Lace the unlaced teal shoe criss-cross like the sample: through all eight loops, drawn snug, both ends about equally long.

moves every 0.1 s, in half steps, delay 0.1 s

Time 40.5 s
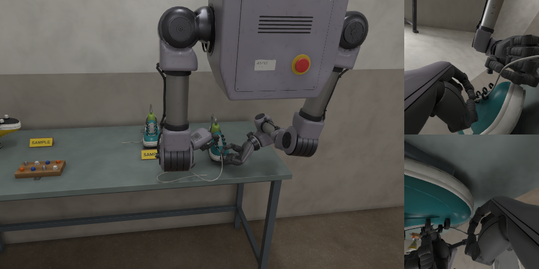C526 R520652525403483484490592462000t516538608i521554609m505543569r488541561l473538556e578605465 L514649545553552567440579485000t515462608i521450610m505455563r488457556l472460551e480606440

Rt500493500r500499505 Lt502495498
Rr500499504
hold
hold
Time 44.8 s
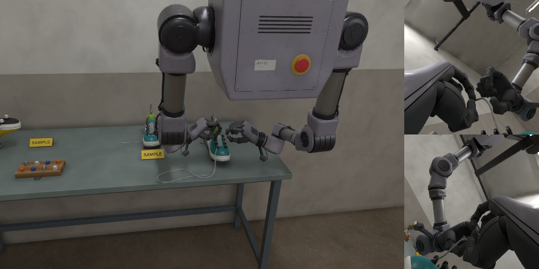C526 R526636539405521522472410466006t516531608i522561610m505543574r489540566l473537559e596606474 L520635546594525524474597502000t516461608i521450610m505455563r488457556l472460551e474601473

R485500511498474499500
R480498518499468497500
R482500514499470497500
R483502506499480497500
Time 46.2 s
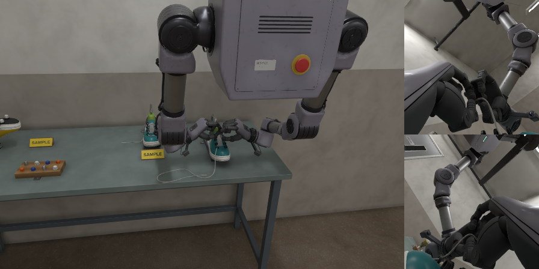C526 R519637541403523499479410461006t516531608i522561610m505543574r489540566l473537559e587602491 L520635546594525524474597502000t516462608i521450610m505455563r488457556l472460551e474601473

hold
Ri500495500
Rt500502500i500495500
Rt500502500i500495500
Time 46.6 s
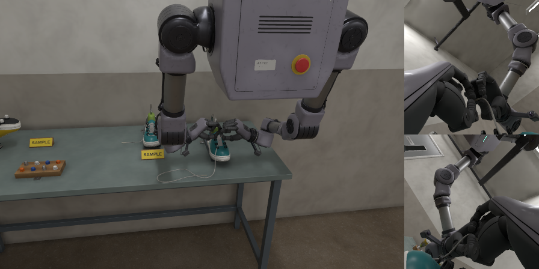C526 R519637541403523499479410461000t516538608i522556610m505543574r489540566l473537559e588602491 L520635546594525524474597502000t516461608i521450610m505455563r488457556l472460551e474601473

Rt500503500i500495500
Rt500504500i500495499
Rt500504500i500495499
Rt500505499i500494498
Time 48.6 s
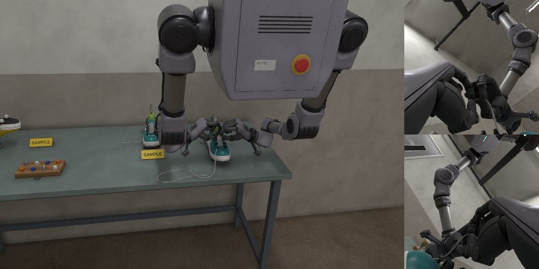C526 R519637541403523499479410461000t516539609i521551610m505543569r488541561l473539555e588602491 L520635546594525524474597502001t515466608i522445609m505456563r488457556l472460552e474601473

Lm500502507r500503507l500501504
Lt500500501m500501507r500502506l500501505
Li500499500m500500505r500501504l500501504
Lr500500503l500501504
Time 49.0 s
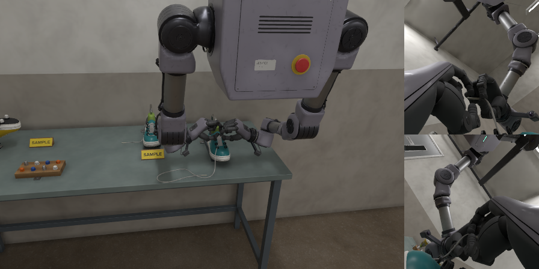C526 R519637541403523499479410461000t516539609i521551610m505543569r488541561l473539555e588602491 L520635546594525524474597502006t515469608i522439609m505457572r489460564l473462557e474601473

L498500499m500499502
L493498497
L478492489496496505500
R501500498499500497500 L468486483492494510500
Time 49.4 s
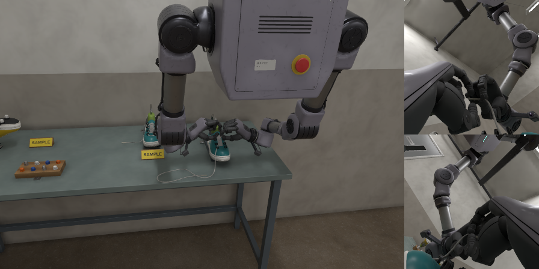C526 R519637541403523499479410461000t516539609i521551610m505543569r488541561l473539555e588602491 L519634545593526524473596500006t515468609i522439609m505456574r489460566l473462560e473602470

R504504495492504488500 L473482475487492516500
R507508494483508478500 L487482473483490521500
R511508494478510474500i500496497 L498482471480488522500
R509508493476510473500t500505498m500501499r500500499l500500499 L502484468481486521500
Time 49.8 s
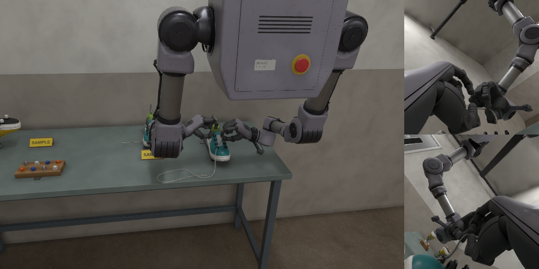C526 R520639540407536500466410472000t516539609i521551610m505543569r488541561l473539555e590604482 L515631539587543526459590487006t515468609i522439609m505456574r489460566l473462560e472605452

R509508495478510474500 L510490463488490515500
R509508495479510472500 L517498457493494508500
R509508495477510472500 L514502471
R506508496479512472500m500500499 L506502490
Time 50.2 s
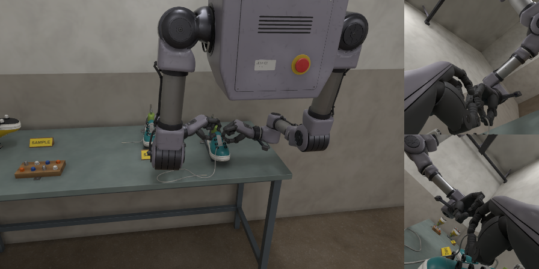C526 R523641539416554499446416490000t516540609i521551610m505544568r488541560l473539554e591606473 L517631532582551528454586478006t515468609i522439609m505456574r489460566l473462560e475606440

R505510498478512474500i499495497 L500500500500500500500
R508510497479510472500r500500499 L500500500
R509512495479510472500
R506512496479510472500l500501499
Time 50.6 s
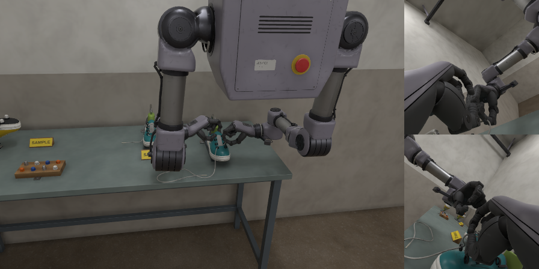C526 R525644538428569495430429507000t516540609i521551610m505544567r488541559l473539554e589606466 L517631532582551528454586478006t515468609i522439609m505456574r489460566l473462560e475606440

R505512498477510472500m500500499r500501499
R506514500477510472500
R506518500479510472500
R507518498480510475500t500505498
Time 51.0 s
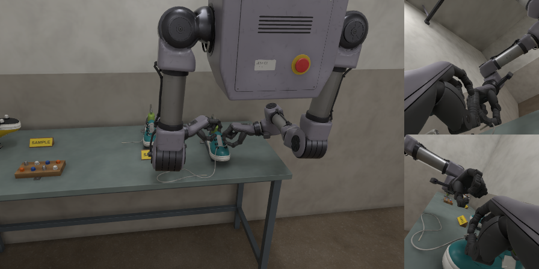C526 R527648537443581487419447524000t516540609i521551610m505544566r488542558l472539553e583606463 L517631532582551528454586478006t515468609i522439609m505456574r489460566l473462560e475606440

R504510500487506484500
Rm500500499l500500499
Rt500506497r500500499
Ri499494496
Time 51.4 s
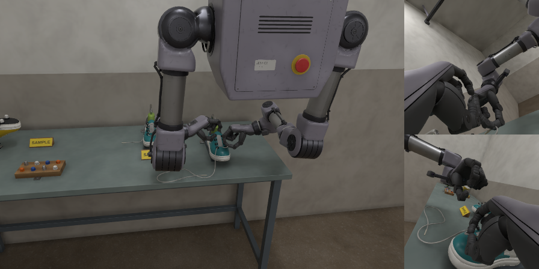C526 R527649537448584484416454529000t516540609i521551610m505544565r488542558l472539553e581605463 L517631532582551528454586478006t515468609i522439609m505456574r489460566l473462560e475606440

hold
hold
hold
R497506507498496499500m500500499 L499494504497498507500
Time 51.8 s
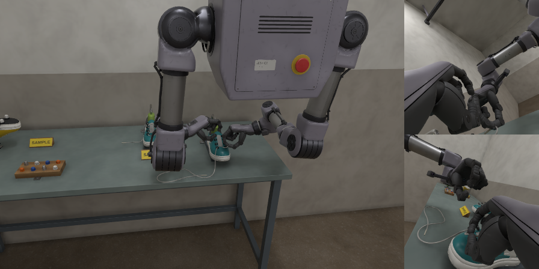C526 R527649537448584484416454529000t516540609i521551610m505544565r488542558l472539552e581605463 L517631532582551528454586478006t515468609i522439609m505456574r489460566l473462560e475606440

R496508516496492499500 L499488508495498513500
R497506518503490499500 L498484510497496514500
R499504513511488500500 L498482510497496514500
R500504506514488501500 L498484506494496515500
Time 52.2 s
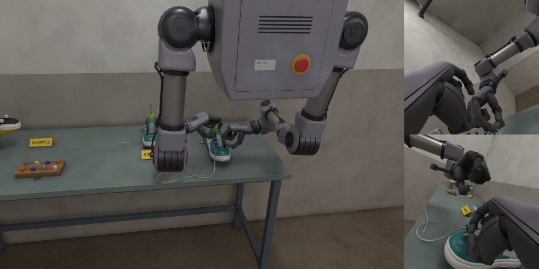C526 R527650540450585482414454522000t516540609i521551610m505544564r488542558l472539552e581605469 L516628534575560528446580474006t515468609i522439609m505456574r489460566l473462560e477606438

R500502506512490503500 L497484507494496515500
R498500510507496503500t500505498i499495497 L496484509496496516500
R496500509506500502500t500504499i500496498m500500502r500500501 L496484509496496516500
R497502507509502504500l500500501 L497484507497498514500
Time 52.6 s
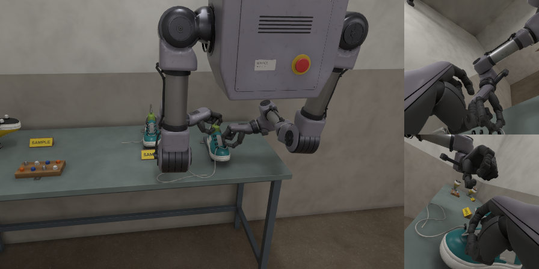C526 R527651542449585486414451515000t516540609i521551610m505544564r488542558l472539552e581605471 L515625535567569527438573470006t515468609i522439609m505456574r489460566l473462560e480606438

R496502505513506505500m500500503r500499502l500499502 L497484507497496514500
R493502506519510507500 L496484509496496516500
R490502505523514507500t500504498 L496486509494496515500
R493502502516510504500i499495497 L497490507
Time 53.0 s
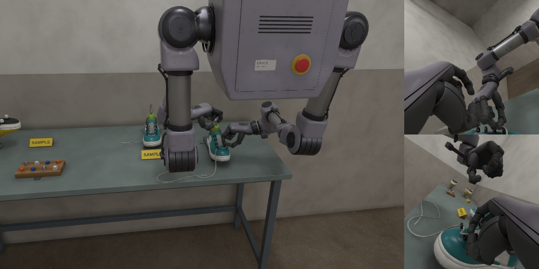C526 R525651544445584500417446514000t516540609i521551610m505544567r488541559l473539554e582605466 L514622537559576527432565466006t515468609i522439609m505456574r489460566l473462560e485606440

hold
hold
Ri500496498
hold
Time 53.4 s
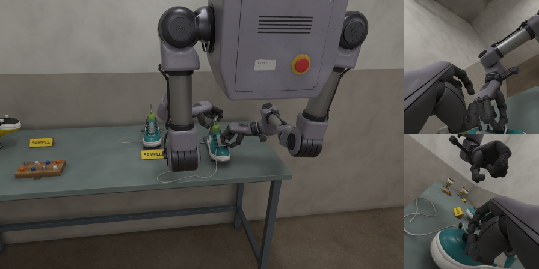C526 R525651544445583503418445514000t516539609i521551610m505544567r488541560l473539554e582605465 L514622537558577526431564465006t515468609i522439609m505456574r489460566l473462560e486606441

Rr500500501
Rt500503498i500498498m500500501l500500501
Rt500498499i501504499m500499504r500499503l500499503
Rt500493499i501509499m500500506r500499505l500499504
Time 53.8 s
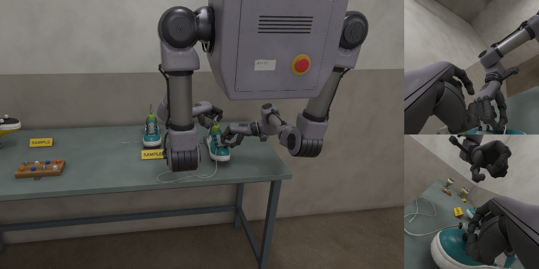C526 R525651544445583503418445514000t516539609i521552610m505544569r489541561l473538555e582605465 L514622537558577526431564465006t515468609i522439609m505456574r489460566l473462560e486606441

Rt500491500i501510500r500499505l500499504
Ri501508500m500500503
hold
Ri500501500
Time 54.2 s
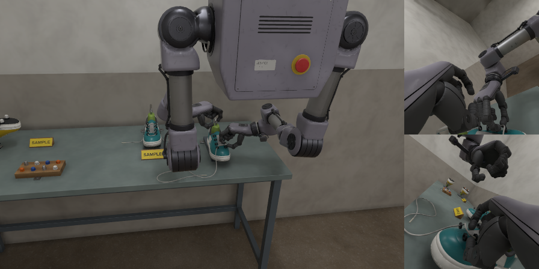C526 R525651544445583503418445514008t516530608i522562609m505544574r489540566l473537559e582605465 L514622537558577526431564465006t515468609i522439609m505456574r489460566l473462560e486606441

hold
R502498501
R504494500
R510486502501500503500
R517480507504498506500
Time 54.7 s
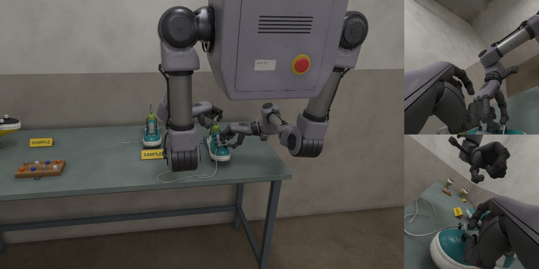C526 R526649544444583503418444514008t516530609i522562609m505544574r489540566l473537559e583606465 L514622537558577526431564465006t515468609i522439609m505456574r489460566l473462560e486606441

R521482519506496511500
R520490531509494516500
R518500537510492519500
R515504538512492520500
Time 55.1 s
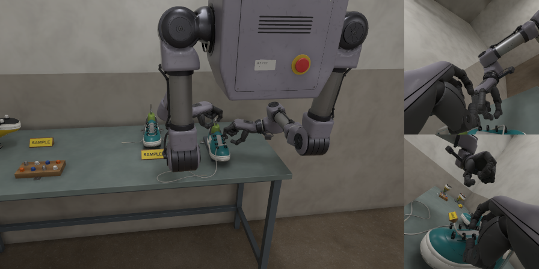C526 R530647550436576505424435507008t516530609i522562609m505544574r489540566l473537559e591606472 L514622537558577527431564465006t515468609i522439609m505456574r489460566l473462560e486606441

R510502530507494516500
R505500515503498508500
hold
hold
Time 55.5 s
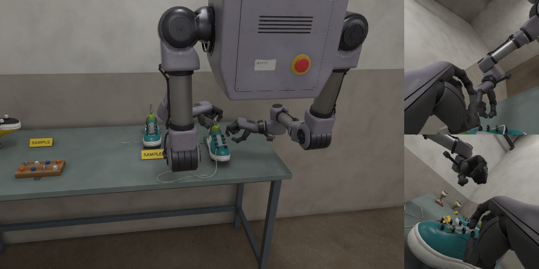C526 R531647554430571506429430502008t516530609i522562609m505544574r489540566l473537559e594605478 L514622537558577526431564465006t515468609i522439609m505456574r489460566l473462560e486606441

R499500497498500499500t500501500
R492502493490498503500t500502500i500499500
R483508483481496503500t501505499i500497499m500500498r500500498l500500499
R479512483481496503500t500501500i500499500m500500501r500500501l500501500
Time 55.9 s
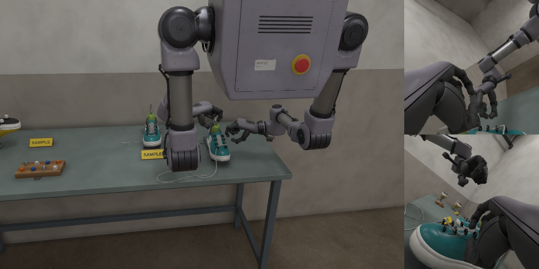C526 R529648552429571501430429506005t516532608i522561609m505544574r489540565l473537559e593605478 L514622537558577526431564465006t515468609i522439609m505456574r489460566l473462560e486606441

R477514487486498503500t500503499i500498499m500500499r500500499l500500499
R483514493493498502500t499499500i500500501m500500501r500500501l500500501
R486512497
R489508500m500500501
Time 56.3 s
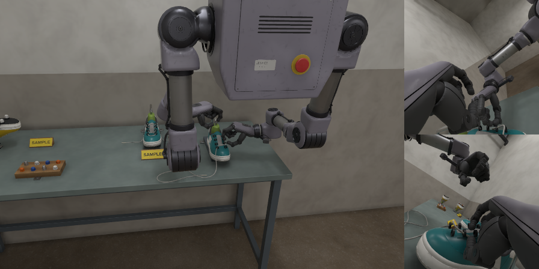C526 R525650549428569495430429510004t515533608i522560610m505543574r489540565l473537559e590605479 L514622537558577526431564465006t515468609i522439609m505456574r489460566l473462560e486606441

R494506500
R497504501
hold
R498502499t500499501
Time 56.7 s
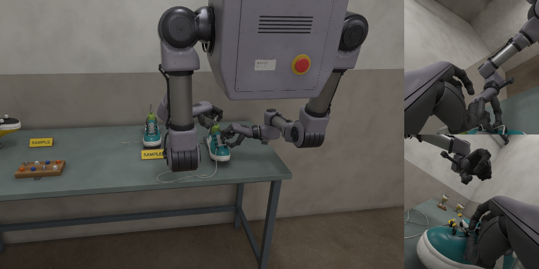C526 R525651550428570495430429510004t515533608i522560610m505543574r489540566l473538560e589605480 L514622537558577526431564465006t515468609i522439609m505456574r489460566l473462560e486606441

hold
Rt500501501i500498500
Rt500504501i499495500
Ri499495500
Ri499495500
Rt500503501i499494500
hold
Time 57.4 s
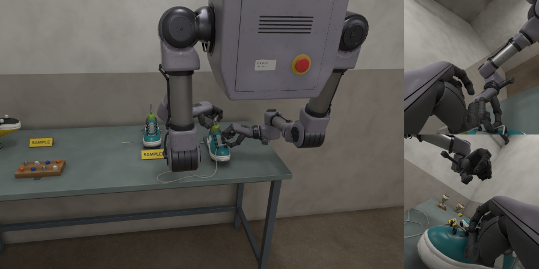C526 R525651549428570495430429510000t515537608i522555610m505543574r489540566l473538560e589605480 L514622537558577526431564465006t515468609i522439609m505456574r489460566l473462560e486606441

Rt500503500i500496499
Rt500499500i500498499
Rt500501499i500496497m500500499l500500499
Rt501502499i500495497m500500497r500500498l500500498
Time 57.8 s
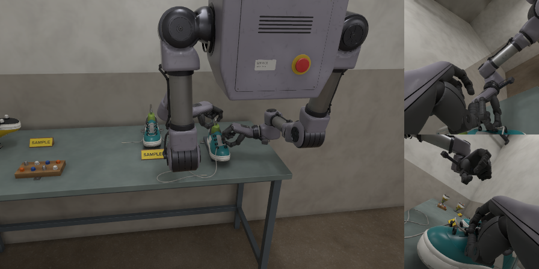C526 R525651549428570495430429510000t516538608i521552610m505543574r489540566l473538560e589605480 L514622537558577526431564465006t515468609i522439609m505456574r489460566l473462560e486606441

Rr500500497l500500497
Rm500500497
R498502499t501504499m500500497r500500497l500500498
Ri500496498m500500497r500500497l500500498
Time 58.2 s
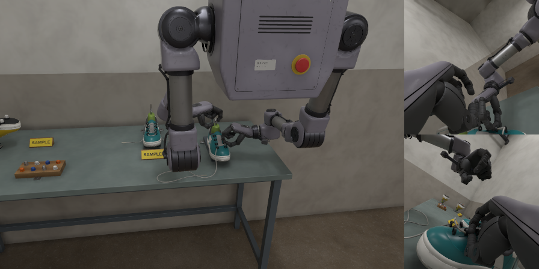C526 R525651550428570495430429510000t516538608i521551609m505544571r489540563l473538557e589605480 L514622537558577526431564465006t515468609i522439609m505456574r489460566l473462560e486606441

Rt501505498i500495497m500500497l500500498
R498502499501502503500m500500497r500500497l500500498
R501500498510510506500
R506498496520518510500t500504498m500500497r500501497l500501498
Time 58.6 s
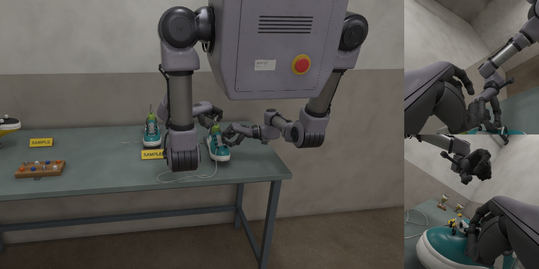C526 R524651550427569497431428510000t516538608i521551609m505544567r489540559l473538554e589605478 L514622537558577526431564465006t515468609i522439609m505456574r489460566l473462560e486606441

R507496494525522512500
R506496496527522513500 L500500500503500499500
R506494500525520512500m500501498r500501499l500501498 L503508503511502494500
R507492503522518511500 L505518504522504487500
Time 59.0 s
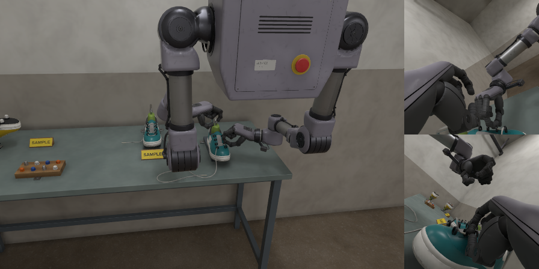C526 R525650550423561520439421506000t515539608i521551609m505544565r488541557l473538553e593606470 L514622538559576528432565466006t515468609i522439609m505456574r489460566l473462560e484606440

R512480509515510510500 L504522506528506483500
R512468513508500512500r500501499l500501499 L502522507529504481500
R504466512502488516500 L503522510529504481500
R493470506498478521500 L503524508531504482500
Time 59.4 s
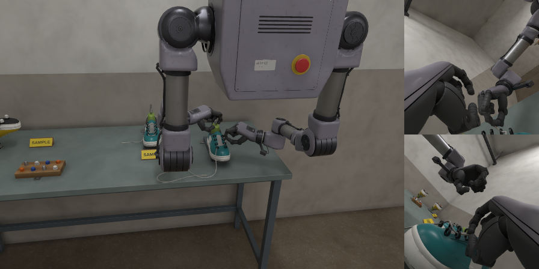C526 R527644552420552529446416501000t515538608i521551609m505545563r488542556l472540551e596606471 L516626539569561539440578483006t515468609i522439609m505456574r489460566l473462560e478606441

R486474503496472522500 L503522508531504482500
R484474502496472520500 L503522508529506481500
R485476500496472520500t502505498 L505524509528506483500
R486478499496472520500 L505524509528504483500
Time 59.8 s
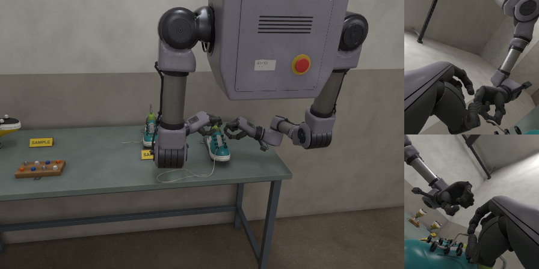C526 R524638552409539512460409494000t515538608i521551609m505545563r488542556l472540551e594604484 L517630541577542548451587503006t515468609i522439609m505456574r489460566l473462560e475606447

R485476500496472522500 L505524510529504481500
R487478501496474520500 L503522510528504483500
R490486503497484512500 L502512505517504489500
L502504501505502498500
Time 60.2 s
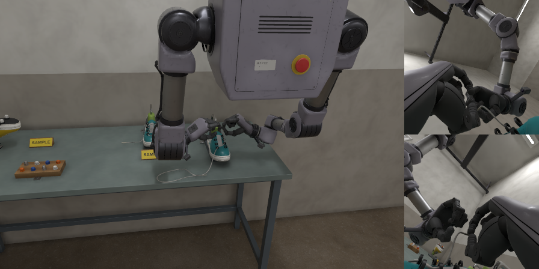C526 R521633551403525493475404490000t515538608i521550609m505545563r488542556l472540551e589600497 L518634543582521552462590523006t515468609i522439609m505456574r489460566l473462560e474605458

hold
hold
hold
hold
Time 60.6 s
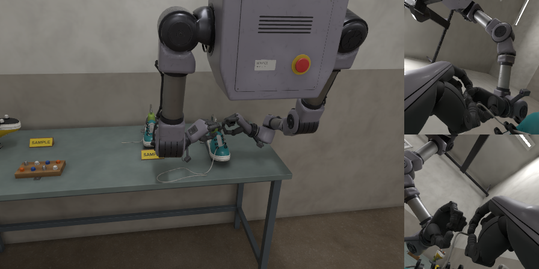C526 R521633551403525492476403490000t515538608i521550609m505545563r488542556l472540551e589600497 L518634543583521552463590524006t515468609i522439609m505456574r489460566l473462560e474605458

R501500498
hold
R500500500
hold
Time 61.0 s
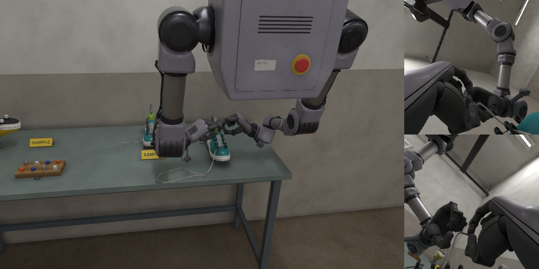C526 R521633551403525492476403490000t515538608i521550609m505545563r488542556l472540551e589600497 L518634543583521552463590523006t515468609i522439609m505456574r489460566l473462560e474605458

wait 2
L502500501
L507500505497508501500
L513500511496514505500
L515498517495518507500
L516500515495516507500
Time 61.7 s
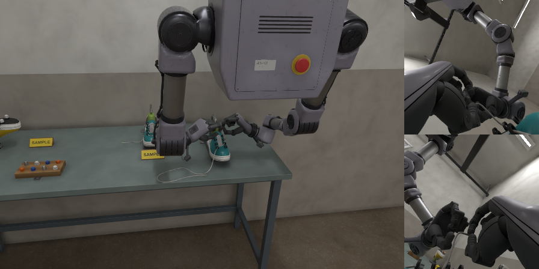C526 R521633551403525492476403490000t515538608i521550609m505545563r488542556l472540551e589600497 L520634545586524546462589524006t515468609i522439609m505456574r489460566l473462560e475604464

L515502510496510505500
L516504508
L515504506
L509504504
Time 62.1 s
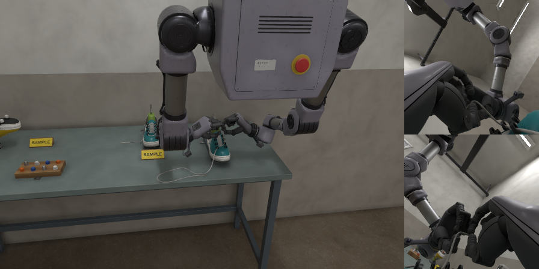C526 R521633551403525492476403490000t515538608i521550609m505545563r488542556l472540551e589600497 L523635547588527540462589525006t515468609i522439609m505456574r489460566l473462560e477603468

hold
hold
hold
hold
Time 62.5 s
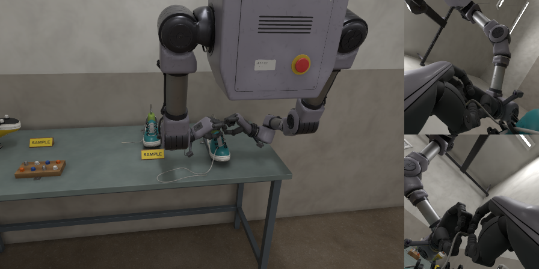C526 R521633551403525492476403490000t515538608i521550609m505545563r488542556l472540551e589600497 L524635547588527540461589524006t515468609i522439609m505456574r489460566l473462560e478603468

Lt500497500i500503500
Lt500495500i500505500
hold
Lt500496500i500505500
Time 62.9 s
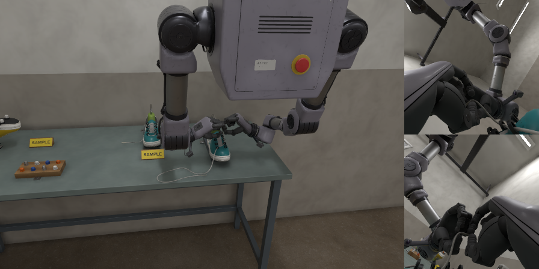C526 R521633551403525492476403490000t515539608i521550609m505545563r488542556l472540551e589600497 L524635547588527540461589524000t516464609i522443610m505456574r489460566l473462560e478603468

Lt500497500i500505500
Lt500497500i500505500
Lt500496500i500505500
Lt500496499i500505499
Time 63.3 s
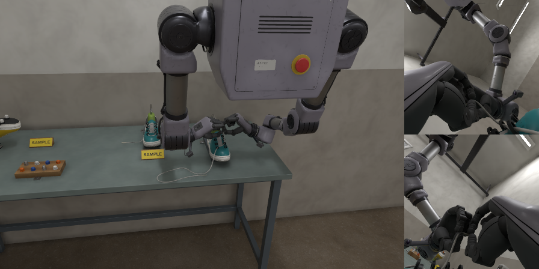C526 R521633551403525492476403490000t515539608i521550609m505545563r488542556l472540551e589600497 L524635547588527540461589524000t515461609i521448610m505456574r489460566l473462560e478603468

Lt500495500i500505499
Lt500495499
Lt500498498i500502498
Lt501495496i500505496m500500498r500500498l500500498
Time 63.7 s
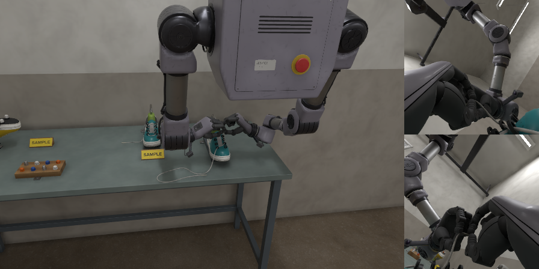C526 R521633551403525492476403490000t515539608i521550609m505545563r488542556l472540551e589600497 L524635547588527540461589524000t515460610i521449611m505456574r489460566l473462560e478603468

Lt501496497i500505497m500500497r500500497
Rt501503499i500498499 Lm500500497l500500497
Rt500500499i500499500 Lm500500497r500500497
Rt500499500i500501500 Lm500500497r500499498l500500498
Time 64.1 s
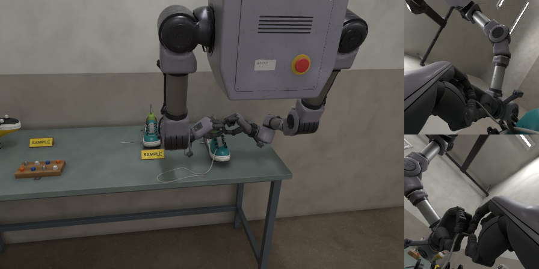C526 R521633551403525492476403490000t515539608i521551610m505545563r488542556l472540551e589600497 L524635547588527540461589524000t516461609i521450610m505456571r489460563l473462557e478603468

Lr500499498l500499498
Rt500499500i500502500
Rt500497500i500504500m500500502r500499502l500499501
Rt500494500i501508500m500499506r500499505l500499504
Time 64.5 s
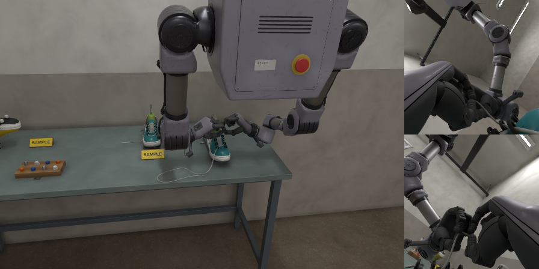C526 R521633551403525492476403490000t515537608i521553609m505545563r488542556l472540551e589600497 L524635547588527540461589524000t516461609i521450610m505456568r488459561l473462555e478603468

Rt500493501i501509500m500500506r500499505l500499505
Rm500500506r500499506l500499505
Rt500499500m500500505r500499505l500499504
Rm500499505r500499505l500499504
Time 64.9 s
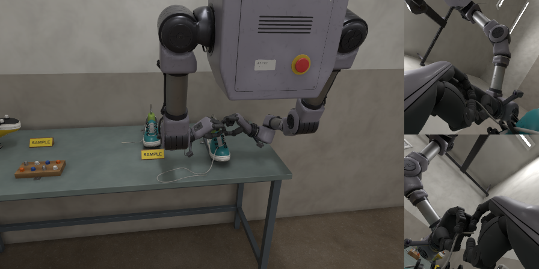C526 R521633551403525492476403490007t515531608i522561609m505544571r489541563l473538557e589600497 L524635547588527540461589524000t516461609i521450610m505456568r488459561l473461555e478603468

Rt500501500
R502500501
R504498500 Lm500500499
R515494500499502497500 Lr500500499
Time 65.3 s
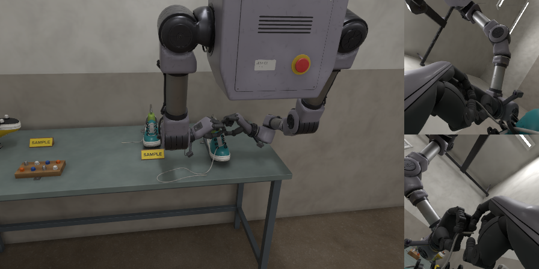C526 R521633551403525492476403490006t515531608i522561609m505543574r489540566l473538559e590600497 L524635547588527540461589524000t516461609i521450610m505456568r488459561l473461555e478603468

R532488495497504492500 Lt501495497l500500499
R537484489494506483500 L499502497494498504500
R526482482490510477500 L496506494480496512500
R513480477489512474500 L493510491470492516500m500500499
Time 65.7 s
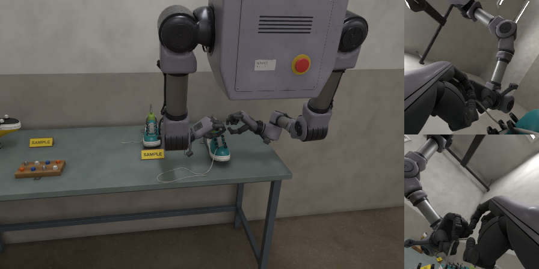C526 R528630549407536495465407496006t515532608i522561609m505543574r489540566l473538559e596604485 L524636546586533539458589518000t516461609i521450610m505456567r488459560l473462554e478604465

R509482471489514474500 L491510490467490517500i500505497
R505486465492512477500 L493510491469490518500t501494498r500499499
R500494455495508485500 L492510493469492518500l500499499
R496500460497504492500 L492510493469492518500t501494497m500499499
